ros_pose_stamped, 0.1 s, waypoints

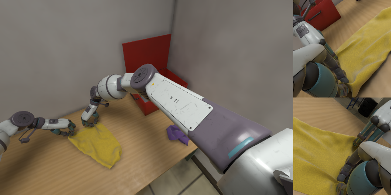R 642 269 818, 0 1 -100, -50 87 1, 4, tips 23 49 150, 29 71 152, 6 75 152. L 571 406 850, 1 -1 -100, -36 93 -1, 0, tips 23 -51 152, 32 -70 154, 6 -64 152. Base. Head -12 45. Camera 114 -17 1546, 69 -15 -71, -21 -98 0
right_pose: {position: {x: 0.6421, y: 0.2690, z: 0.8181}, orientation: {x: 0.258, y: -0.966, z: -0.003, w: 0.001}}
right_gripper: {position: 0.0038}
right_thumb: {thumb_x: 0.0226, thumb_y: 0.0487, thumb_z: 0.1498}
right_index: {index_x: 0.0294, index_y: 0.0708, index_z: 0.1522}
right_middle: {middle_x: 0.0058, middle_y: 0.0752, middle_z: 0.1524}
left_pose: {position: {x: 0.5713, y: 0.4061, z: 0.8505}, orientation: {x: -0.182, y: 0.983, z: -0.006, w: 0.003}}
left_gripper: {position: 0.0000}
left_thumb: {thumb_x: 0.0234, thumb_y: -0.0512, thumb_z: 0.1519}
left_index: {index_x: 0.0317, index_y: -0.0696, index_z: 0.1545}
left_middle: {middle_x: 0.0060, middle_y: -0.0635, middle_z: 0.1521}
base: {forward: 0.0000, left: 0.0000, turn_left: 0.000}
head: {pan: -0.211, tilt: 0.786}

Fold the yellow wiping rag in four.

right_pose: {position: {x: 0.6412, y: 0.2709, z: 0.8159}, orientation: {x: 0.250, y: -0.968, z: -0.002, w: 0.001}}
right_gripper: {position: 0.0080}
right_thumb: {thumb_x: 0.0216, thumb_y: 0.0448, thumb_z: 0.1518}
right_index: {index_x: 0.0294, index_y: 0.0714, index_z: 0.1527}
right_middle: {middle_x: 0.0058, middle_y: 0.0756, middle_z: 0.1524}
left_pose: {position: {x: 0.5707, y: 0.4058, z: 0.8497}, orientation: {x: -0.182, y: 0.983, z: -0.006, w: 0.002}}
left_thumb: {thumb_x: 0.0244, thumb_y: -0.0752, thumb_z: 0.1408}
left_index: {index_x: 0.0295, index_y: -0.0520, index_z: 0.1469}
left_middle: {middle_x: 0.0066, middle_y: -0.0586, middle_z: 0.1498}
base: {forward: -0.0008, left: -0.0002, turn_left: 0.000}
